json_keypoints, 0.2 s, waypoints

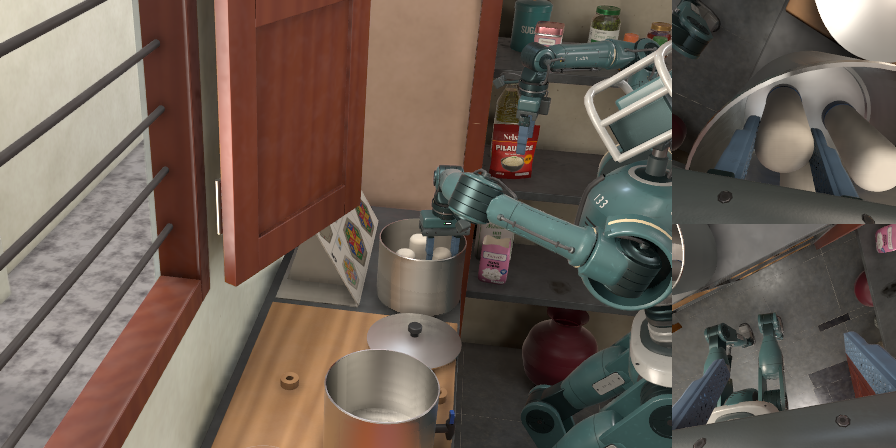R 322 -264 355, 0 0 -100, 0 -100 0, 110. L 451 -19 123, 0 0 -100, 89 45 0, 45. Base. Camera 130 1647 1092, 29 -83 -47, -94 -35 3
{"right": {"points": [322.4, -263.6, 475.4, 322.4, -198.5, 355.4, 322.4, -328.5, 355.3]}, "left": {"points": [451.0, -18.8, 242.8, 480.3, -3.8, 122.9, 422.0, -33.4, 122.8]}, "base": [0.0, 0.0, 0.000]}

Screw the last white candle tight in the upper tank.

{"right": {"points": [322.0, -263.8, 475.5, 322.0, -198.7, 355.6, 322.1, -328.7, 355.5]}, "left": {"points": [450.2, -18.8, 243.5, 476.2, -28.9, 123.5, 424.5, -8.7, 123.4]}, "base": [0.2, 0.0, 0.000]}
